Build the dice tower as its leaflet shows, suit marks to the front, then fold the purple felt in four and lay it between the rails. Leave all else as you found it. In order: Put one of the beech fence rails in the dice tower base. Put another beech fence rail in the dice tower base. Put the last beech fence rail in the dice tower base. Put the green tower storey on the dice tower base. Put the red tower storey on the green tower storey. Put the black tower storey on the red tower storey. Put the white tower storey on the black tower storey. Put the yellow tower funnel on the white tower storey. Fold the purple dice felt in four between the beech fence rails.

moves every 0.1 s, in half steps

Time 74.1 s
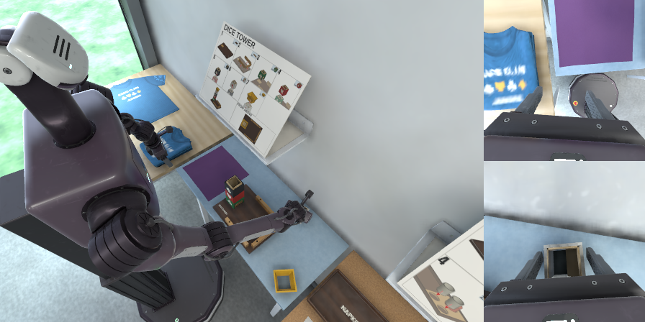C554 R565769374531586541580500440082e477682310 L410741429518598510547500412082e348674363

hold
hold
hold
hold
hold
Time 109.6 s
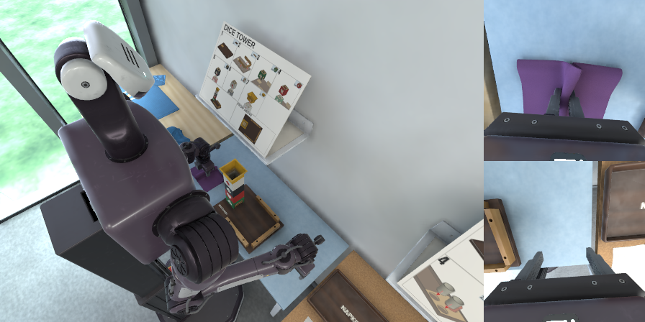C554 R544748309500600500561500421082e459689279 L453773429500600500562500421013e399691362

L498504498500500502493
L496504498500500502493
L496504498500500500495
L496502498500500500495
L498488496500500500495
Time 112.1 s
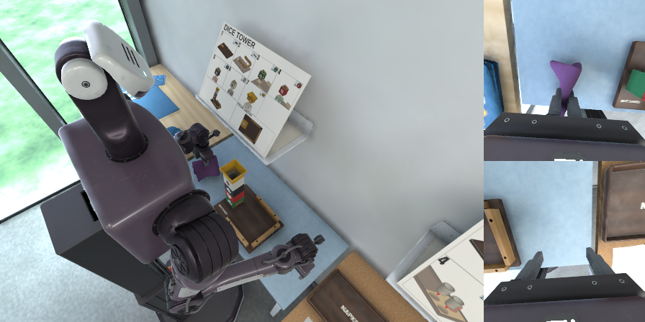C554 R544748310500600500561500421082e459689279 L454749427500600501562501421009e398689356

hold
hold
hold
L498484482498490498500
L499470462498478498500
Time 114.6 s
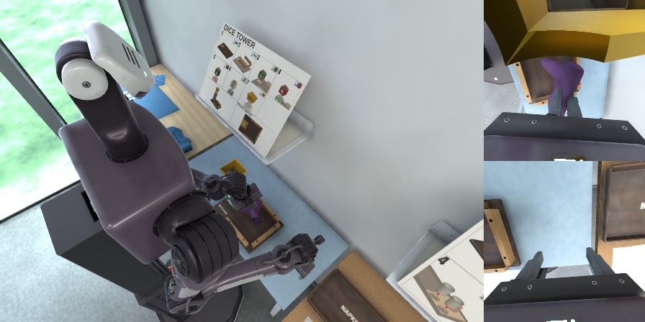C554 R544748309500600500561500421082e459689279 L512735365528595513584470545009e413691392

L573516547506468498500
L557520539506470496500
L537534527506482492500
L518546516508494490500
L494550498508500490500e488500506
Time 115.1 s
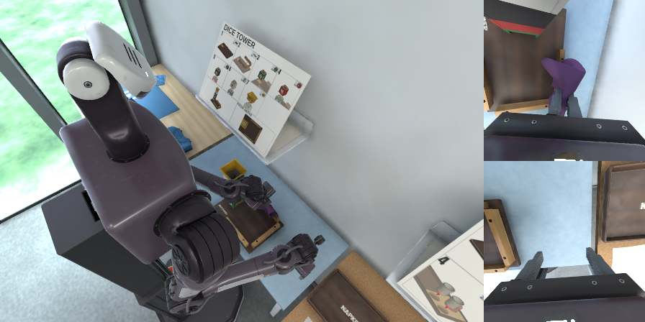C554 R544748309500600500561500421082e459689279 L523744373529593524573462558009e425691389

L478546486508502490500
L466540477506502490500
L457536471506500492500
L455536467506500492500
L457536469506500494500
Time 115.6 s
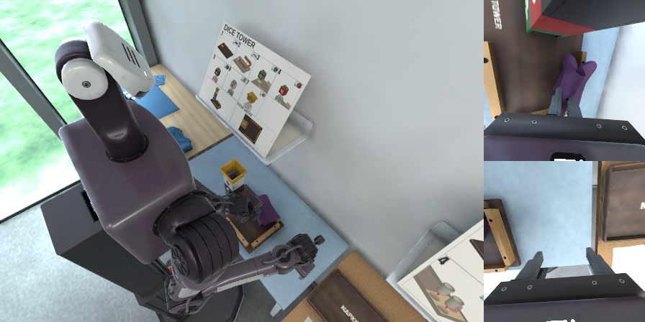C554 R544748309500600500561500421082e459689279 L514756365537588529569453554009e421690393

L459534469504500494500
L461532471504500494500
L464530475
L470524477502500498500e498502494
L482514486
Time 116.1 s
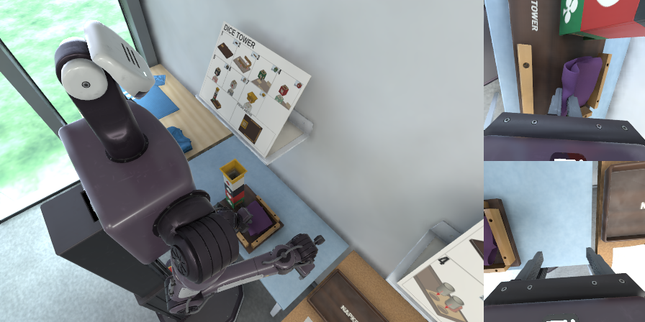C554 R544748309500600500561500421082e459689279 L505764358540586532567449553009e419691392

hold
hold
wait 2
L498498500500500500517
hold
hold
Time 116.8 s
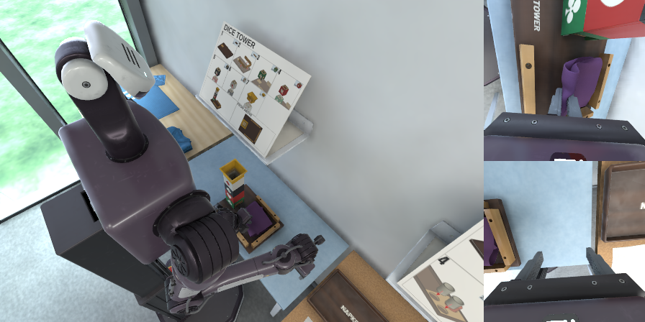C554 R544748309500600500561500421082e459689279 L505764358540586532568449553015e420691392

hold
L496494498
L484476488
L472456483500500502506
L476452490500500512500
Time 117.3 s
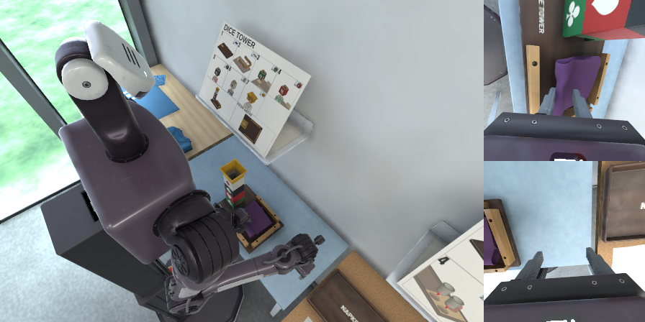C554 R544748309500600500561500421082e459689279 L502759356540586531568449553032e421690394

L486462506498500524508
L500476520497498532500
L511490530497496536507
L513496534497496536500
L513496534497496536508
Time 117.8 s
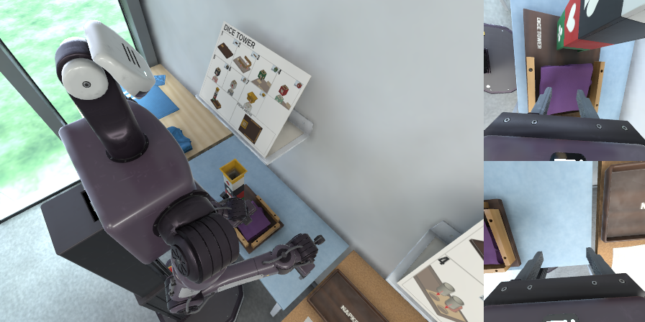C554 R544748309500600500561500421082e459689279 L503753362513595529578472556047e426690392

L513494534499494536500
L513496534499492534505
L511512534499492532500
L505530532498492526500
L494548524498496514500
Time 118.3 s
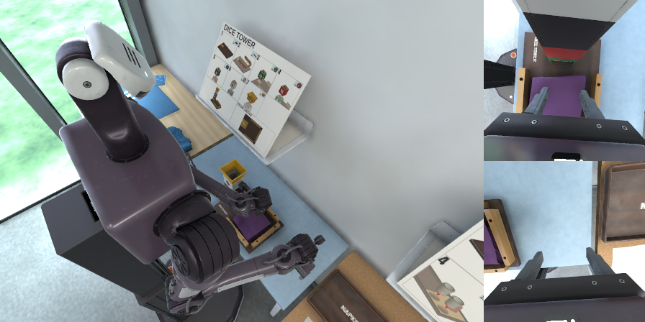C554 R544748309500600500561500421082e459689279 L506756371480594527579499562060e436689384

L488558516
L490550508
L496534502
L498516500
L498504500
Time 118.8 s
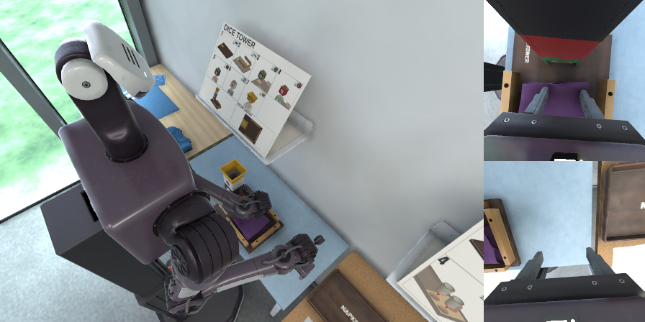C554 R544748309500600500561500421082e459689279 L504767373479594527579501562060e436689378

hold
hold
hold
L498474500
L498446498
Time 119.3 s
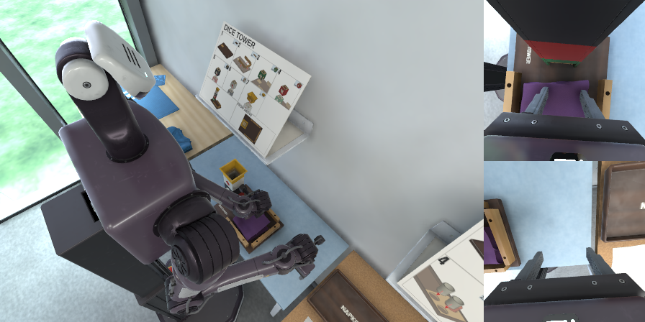C554 R544748309500600500561500421082e459689279 L505764373479594527579500562060e435689379

L494430488500502494500
L486428476498502490500
L471442451494502484500
L459458427492504476500
L454464415492504474500
